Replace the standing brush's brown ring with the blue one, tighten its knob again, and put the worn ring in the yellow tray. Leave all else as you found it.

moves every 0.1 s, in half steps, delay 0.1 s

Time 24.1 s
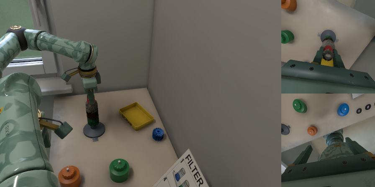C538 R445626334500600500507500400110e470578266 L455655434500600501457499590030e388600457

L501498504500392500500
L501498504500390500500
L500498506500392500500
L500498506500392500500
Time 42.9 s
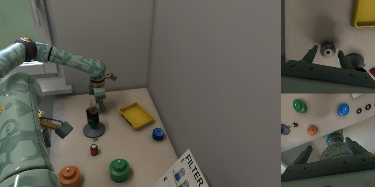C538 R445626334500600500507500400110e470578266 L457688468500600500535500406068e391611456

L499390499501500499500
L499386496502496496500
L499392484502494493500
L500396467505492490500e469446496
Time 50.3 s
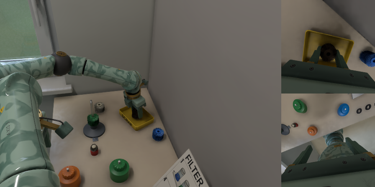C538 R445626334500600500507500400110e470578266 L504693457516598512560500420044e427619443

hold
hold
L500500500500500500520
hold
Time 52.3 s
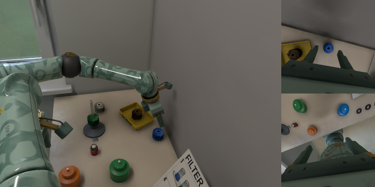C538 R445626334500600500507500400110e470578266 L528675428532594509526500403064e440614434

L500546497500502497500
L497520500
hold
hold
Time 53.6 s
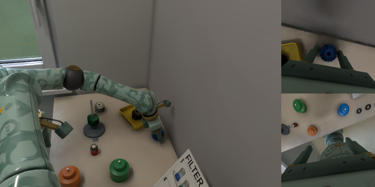C538 R445626334500600500507500400110e470578266 L529695427533594508524500403064e442625429

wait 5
L500496500
hold
hold
hold
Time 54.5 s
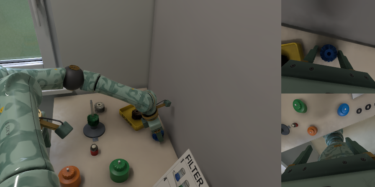C538 R445626334500600500507500400110e470578266 L529694427533594509524500403064e442625429

L499500499500500500460
L499500499500500500460
L499500499500500500460
L500498500500500500490
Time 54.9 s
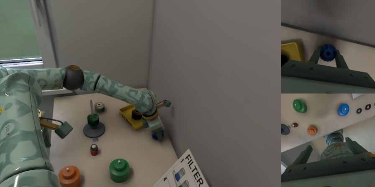C538 R445626334500600500507500400110e470578266 L529694427533594508524500403044e442625429

L500484500500500500490
L500456500500500500490
L499426501
L499404501e495452521
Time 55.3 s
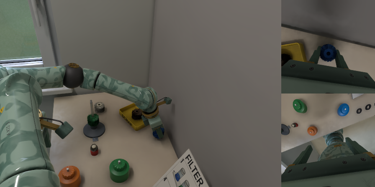C538 R445626334500600500507500400110e470578266 L529689427533594508524500403044e441623430

L497392500e495446521
L496388501
L487392501500498503500
L474394505
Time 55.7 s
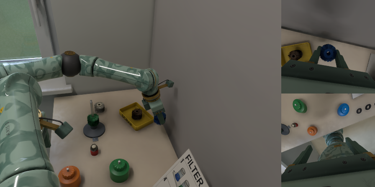C538 R445627334500600500507500400110e470578266 L528667427534594508525500403044e440613434

L454404507500496500500
L433418508
L413438510
L401456511500498503500
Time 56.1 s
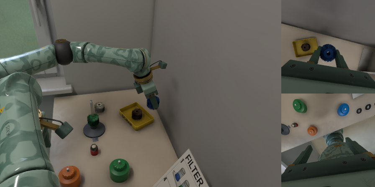C538 R445626334500600500507500400110e470578266 L518648428534594509527500404044e433605442

L393476512500496503500
L391490512
L388498512
L388500512499498501500
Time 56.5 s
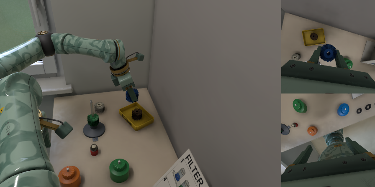C538 R445626334500600500507500400110e470578266 L496643431534594510528500404044e415602451

L388500512
L388500512500498503500
L391502512
L395504510499498501500
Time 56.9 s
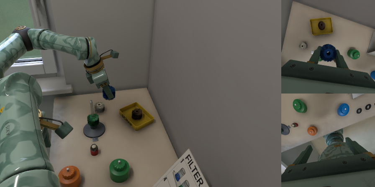C538 R445626334500600500507500400110e470578266 L473643433533594511529501404044e393600457

L413512510499498501500
L440524506499498501500e437500494
L467528503
hold
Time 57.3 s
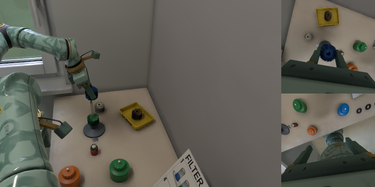C538 R444626334500600500507500400110e470578266 L457647434533594510531500405044e374598456

L496504498
hold
hold
hold
hold
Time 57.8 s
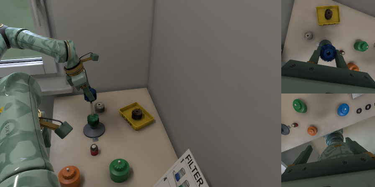C538 R445626334500600500507500400110e470578266 L456648434533594510531500405044e373599456

hold
L497508500
L497516500
L497520500
L497520500
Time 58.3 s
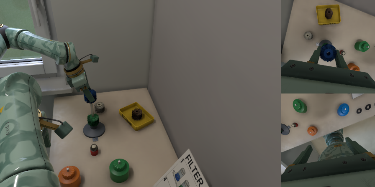C538 R445626334500600500507500400110e470578266 L456650434533594510531500405044e372599456

L499528501
L500540500
L499552499
L497562500
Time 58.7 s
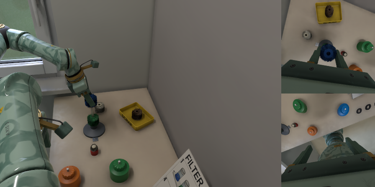C538 R445626334500600500507500400110e470578266 L456657434533594511531500405044e372599456

L497562500
L497558500
L496546498
L497532500
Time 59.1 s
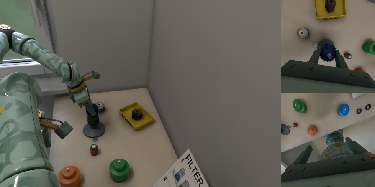C538 R445626334500600500507500400110e470578266 L456670435533594511531500405044e375599456

L496516498
hold
hold
L496500498499500501524
hold
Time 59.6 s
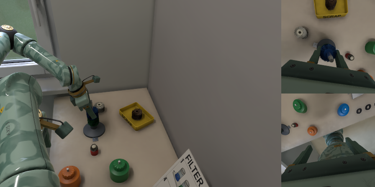C538 R445626334500600500507500400110e470578266 L456673435533594511531500405044e376600456

hold
hold
L501494499
L500480500
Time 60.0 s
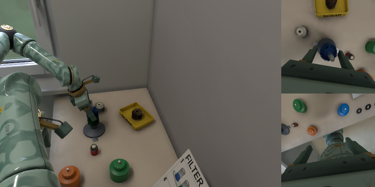C538 R445626334500600500507500400110e470578266 L456673434532594510531500405068e376600456

L500462500
L500442500
L501428501e485500498
L501422501e487504498
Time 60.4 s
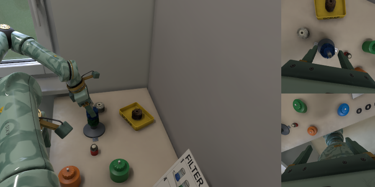C538 R445626334500600500507500400110e470578266 L456666434532594510531500405068e374599456

L500424506501500501500
L502438534500498508500
L505456570495498515500
L507482592492498518500
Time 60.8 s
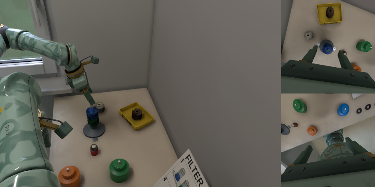C538 R445626334500600500507500400110e470578266 L456651437530595510531500405068e372599456

L506508601494498520500
L505532596495498521500
L504554586495498521500
L502578567495498521500
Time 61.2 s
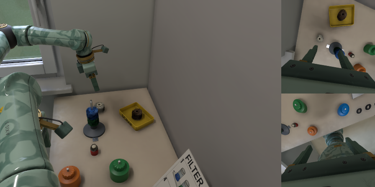C538 R445626334500600500507500400110e470578266 L457651457516599505532499405068e377599456

L498594545496498520500
L496604523497498517500
L497602508498498510500
L499584501500498506500
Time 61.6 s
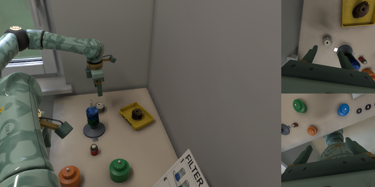C538 R445626334500600500507500400110e470578266 L457669468502600500534499406068e387601457

L497562500
L499532499
L499510499
L499500499
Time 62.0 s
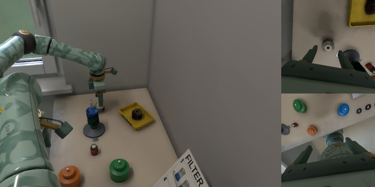C538 R445626334500600500507500400110e470578266 L457683468499600500535500406068e391604457

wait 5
L499500499
hold
hold
hold
L499524499
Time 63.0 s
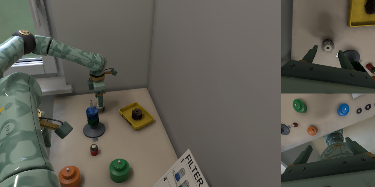C538 R445626334500600500507500400110e470578266 L457683468499600500535500406068e391604457

L497550500
L497556500
L499546499
L499526499500500497500
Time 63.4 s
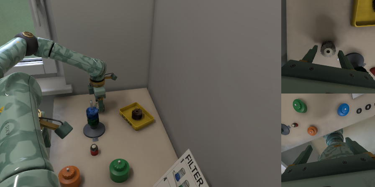C538 R445626334500600500507500400110e470578266 L457691468499600500535500406068e393606456

hold
hold
hold
L500498500500500500460
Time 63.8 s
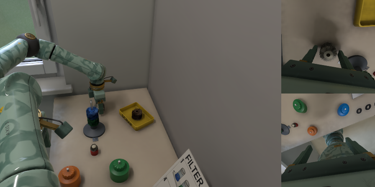C538 R445626334500600500507500400110e470578266 L456695468500600500534500406068e394607456

L499498499500500500460
L499498499500500500460
L500500500500500500490
L500496500500500500490
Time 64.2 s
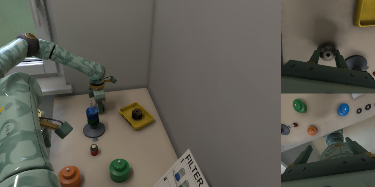C538 R445626334500600500507500400110e470578266 L456694468500600500534500406044e394607456

L500472500500500500490
L500444500
L499420499
L500402500
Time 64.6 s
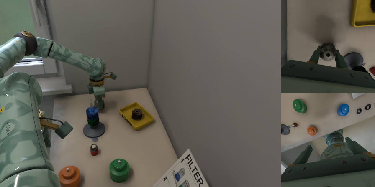C538 R445626334500600500507500400110e470578266 L457687468501600500535500406044e392605457

L500398500500498503500
L499394496500496503500
L498398486501494501500
L498398474500494500500
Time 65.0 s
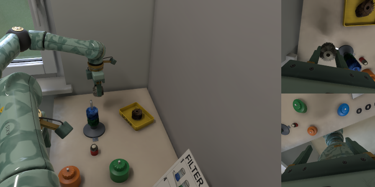C538 R445626334500600500507500400110e470578266 L456666467500600500536500407044e387601457

L497410456499492501500
L498420436499492501500
L496440419499492501500
L495460406499492501500
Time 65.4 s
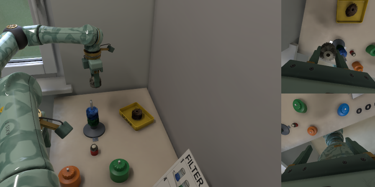C538 R445626334500600500507500400110e470578266 L456648457501600501541500409044e385599457

L495482401499492501500
L496498405499492501500
L497518429499494501500
L497528456499496501500
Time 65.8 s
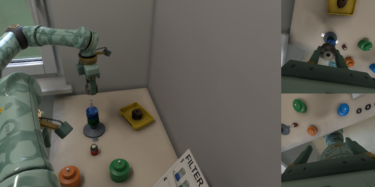C538 R445626334500600500507500400110e470578266 L456645438500600501547501412044e387599457

L498522480
hold
L499500499
hold
hold
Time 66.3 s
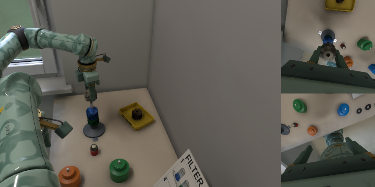C538 R445626334500600500507500400110e470578266 L456648434500600500548500412044e388600457

L499508499
L497518497
L497524497
L499526499
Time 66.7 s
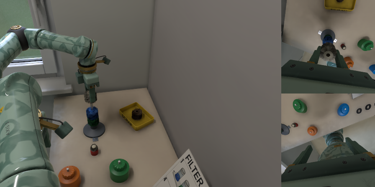C538 R445626334500600500507500400110e470578266 L455650434499600500548500412044e388600457

L499540501
L499552501
L499550499499500499500
L499536499
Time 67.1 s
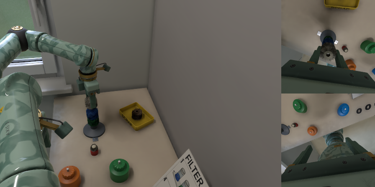C538 R445626334500600500507500400110e470578266 L455660434500600500548500412044e388601457

L499518499
hold
hold
hold
L499498499500500500524
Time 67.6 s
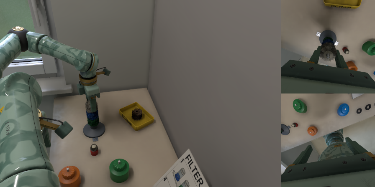C538 R445626334500600500507500400110e470578266 L455664434500600500548500412044e388601457

hold
hold
L500500500
L500492500
L500476500
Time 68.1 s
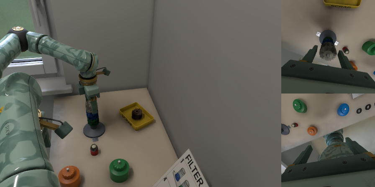C538 R445626334500600500507500400110e470578266 L455664434500600500548500412068e388601457

L500456500
L500442500
L502440482500498500500
L507448449501494501500
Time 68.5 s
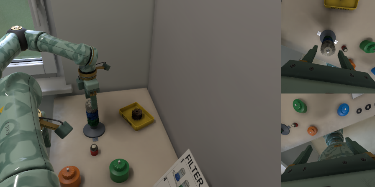C538 R445626334500600500507500400110e470578266 L455656434501600500548500412068e388600457

L516468420501492501500
L519494406500490500500
L517524407499490501500
L514548413499490501500
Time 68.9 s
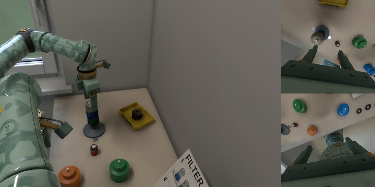C538 R445626334500600500507500400110e470578266 L458649420500600501552500415068e398602456

L512570428500490500500
L509586448499490499500
L504596472499492499500e519530491
L500600489499494499500
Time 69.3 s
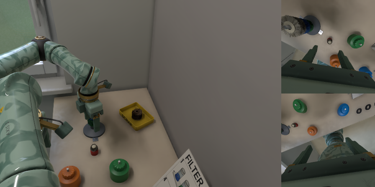C538 R445626334500600500507500400110e470578266 L462663405500600501558501419068e410609453

L500588497
L500568500
L499544501
hold
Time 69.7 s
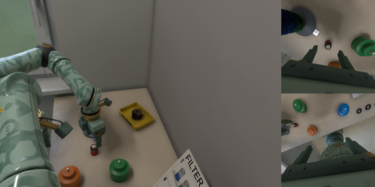C538 R445626334500600500507500400110e470578266 L462681403500600501561501420068e411615451

hold
L500498500
L500500500
hold
hold
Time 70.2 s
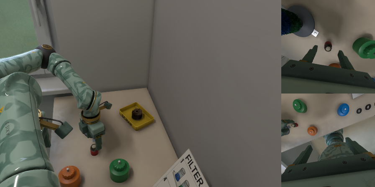C538 R445626334500600500507500400110e470578266 L462684403500600500560500420068e411616451

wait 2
L499518499
L497538497499500501500
L496550496
L497548497
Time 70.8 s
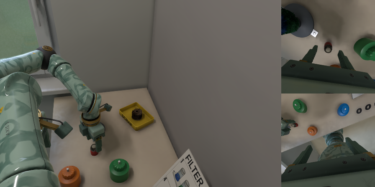C538 R445626334500600500507500400110e470578266 L462687403500600500560500420068e411618451

L499542499
L499534499
L500518500
L500506500
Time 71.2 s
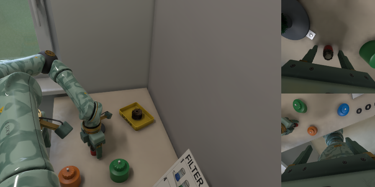C538 R445626334500600500507500400110e470578266 L461697403499600500560500420068e412621450

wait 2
L499498499
hold
L500498500500500500460
L500498500500500500460
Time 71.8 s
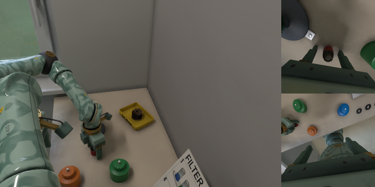C538 R445626334500600500507500400110e470578266 L461697403500600500560500420068e412622449

L500500500500500500460
L499500499500500500469
L499496499
L500474500
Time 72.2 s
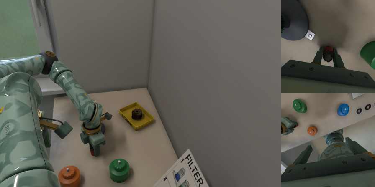C538 R445626334500600500507500400110e470578266 L461697403499600500560500420031e412622449

L500446500
L499420501
L499404501500500500500
L500398503
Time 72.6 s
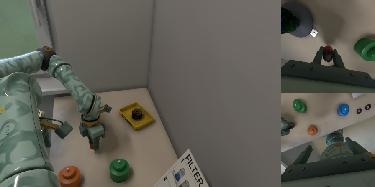C538 R445626334500600500507500400110e470578266 L461685403500600500560500420030e411618451

L500396503
L498398510
L496398520
L492406538501500501500
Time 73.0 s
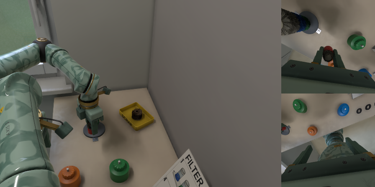C538 R445626334500600500507500400110e470578266 L461664404500600499560499420030e409610453

L488418555
L486438576
L484458591
L482480596
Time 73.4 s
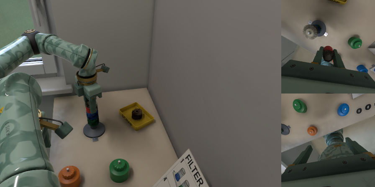C538 R445626334500600500507500400110e470578266 L459648417500600499560499420030e401603455

L484498591
L489518565501500499500
L492528538
L497520517
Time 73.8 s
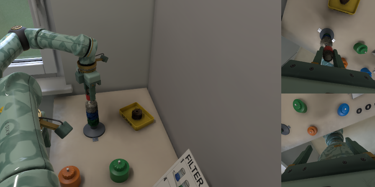C538 R445626334500600500507500400110e470578266 L456649433500600499560500420030e389600457

L498508504
hold
hold
hold
L500504500
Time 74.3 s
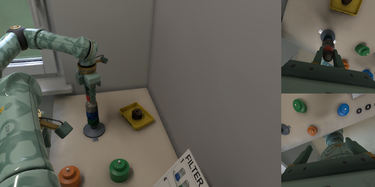C538 R445626334500600500507500400110e470578266 L455651434500600500560500420030e388600457

L501510501
L501514501
L501514499
L499512499
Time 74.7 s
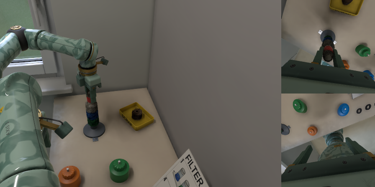C538 R445626334500600500507500400110e470578266 L456653434500600500560500420030e388600457

L499510499
L499506499
L500502500500506500500
L500502500500542500500
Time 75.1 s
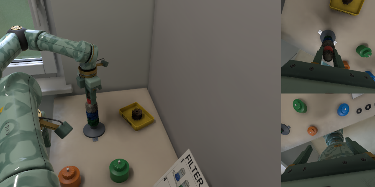C538 R445626334500600500507500400110e470578266 L456655434500600500560500420030e388600457

L500502500500582500500
L500502500501604499500
L500502500500610497500
L500502500500610497500
